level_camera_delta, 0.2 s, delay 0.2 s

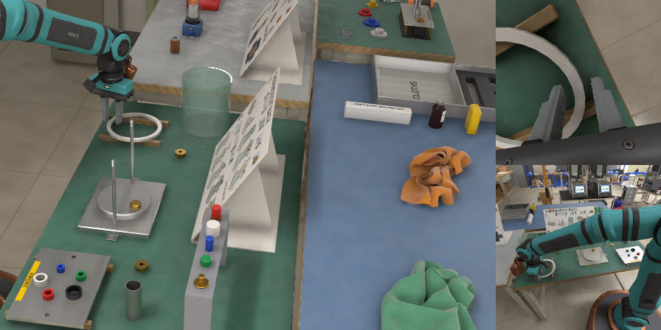R -301 1051 1831, 0 100 0, -93 0 36, 29. Camera 1841, 4 54 84, 100 -7 0

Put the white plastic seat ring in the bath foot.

R500502499500500500471
